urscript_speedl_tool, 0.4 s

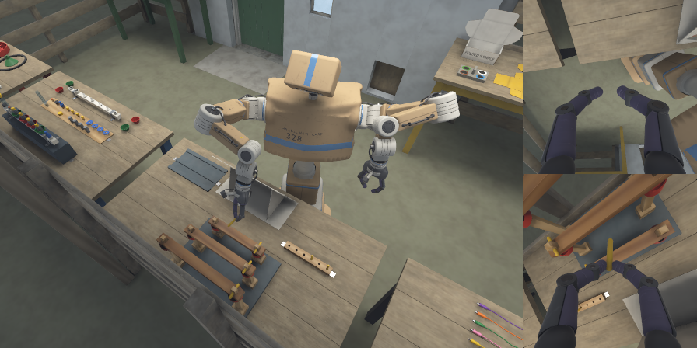R -144 1070 612, -23 90 -36, -38 26 89, 5, tips 0 -12 146, 0 10 146. L 400 996 693, 4 100 -3, -75 5 65, 20, tips 0 19 146, 0 -18 147. Base. Camera 2200, -3 79 61, 100 4 0

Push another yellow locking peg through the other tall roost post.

speedl(in_tool([0.197, 0.075, 0.036, 0.12, 0.46, -0.57]), a=5) # right
rq_move(255) # right
set_thumb([0.000, 0.000, 0.000]) # right
set_index([0.000, 0.000, 0.000]) # right
speedl(in_tool([0.001, 0.001, 0.000, 0.00, 0.00, 0.00]), a=5) # left
rq_move(213) # left
set_thumb([0.000, 0.000, 0.000]) # left
set_index([0.000, 0.000, 0.000]) # left
set_base([0.000, 0.000, 0.000])
